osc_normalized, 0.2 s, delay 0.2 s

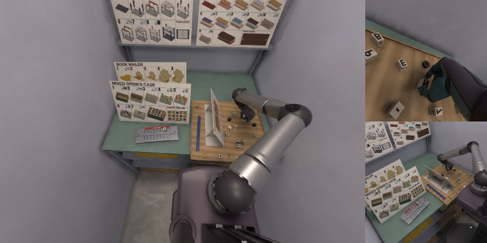R 564 -266 49, 0 0 -100, -40 -92 0, 9, tips 15 29 124, 15 63 125, 7 44 67, -10 40 60, -21 40 54. Base. Head 3 57. Camera 13 155 842, 54 3 -84, 5 -100 0

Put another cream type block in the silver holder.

[-0.001, 0.002, 0.029, 0.000, 0.000, 0.000, 1.00, 0.000, 0.000, 0.000, 0.000, 0.000, 0.000, 0.001, 0.001, -0.017, 0.001, 0.000, -0.009, -0.002, 0.005, -0.007, 0.000, 0.000, 0.000, 0.000, 0.000]
